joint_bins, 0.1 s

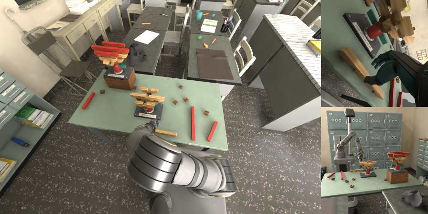R joints -100 39 -35 126 -44 26 109, 289 255 61, 0 -24 -97, 100 0 0, 36, tips 13 15 104, 18 64 105, 4 64 106. Torso joints 584. Base. Head 10 57. Camera 8 172 763, 54 9 -84, 17 -98 0

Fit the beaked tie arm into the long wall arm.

128 134 129 126 128 125 131 113 128 128 128 128 128 128 128 128 128 128 128 128 128 128 128
